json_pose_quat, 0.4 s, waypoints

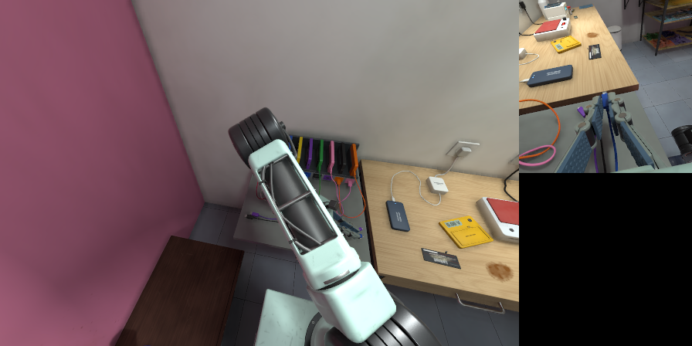R 397 -96 74, -5 -88 -48, -99 0 10, 11. Base. Camera -4 154 785, 63 16 -76, 24 -97 0
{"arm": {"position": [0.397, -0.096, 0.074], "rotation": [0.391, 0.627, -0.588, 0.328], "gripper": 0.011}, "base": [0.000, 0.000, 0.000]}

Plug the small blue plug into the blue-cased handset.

{"arm": {"position": [0.411, 0.002, 0.122], "rotation": [0.486, 0.684, -0.404, 0.364], "gripper": 0.000}}
